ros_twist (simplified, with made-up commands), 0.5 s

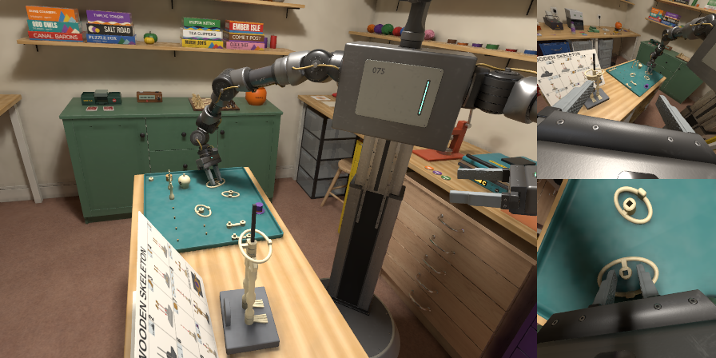R 73 -679 23, 7 47 -88, 99 -14 0, 35. L 526 182 467, -13 -95 -28, -99 13 0, 110. Base. Camera 1179 77 726, -81 -36 -45, -44 89 8

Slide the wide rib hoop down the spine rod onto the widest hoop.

right_twist: {linear: {x: 0.000, y: 0.000, z: 0.001}, angular: {x: 0.00, y: 0.00, z: 0.00}}
right_gripper: {position: 0.010}
left_twist: {linear: {x: 0.000, y: 0.000, z: 0.000}, angular: {x: 0.00, y: 0.00, z: 0.00}}
left_gripper: {position: 0.110}
cmd_vel: {linear: {x: 0.000, y: 0.000}, angular: {z: 0.000}}
